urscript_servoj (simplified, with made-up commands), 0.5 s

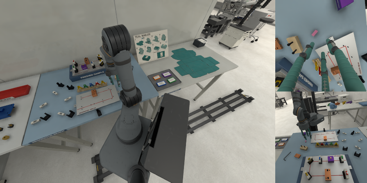R joints 71 -33 8 125 -14 54 -112, 329 -311 68, 1 0 -100, -87 50 -1, 52. Torso joints 700. Base. Camera -33 101 664, 22 -54 -81, -92 -38 0
servoj([1.2317, -0.5833, 0.1381, 2.1874, -0.2430, 0.9424, -1.9488])
rq_move(151)
set_torso([0.700])
set_base([0.000, 0.000, 0.0000])

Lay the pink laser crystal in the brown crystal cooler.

servoj([1.3385, -0.5560, 0.2053, 2.2047, -0.2183, 0.8395, -2.1083])
set_base([0.000, 0.000, -0.0001])
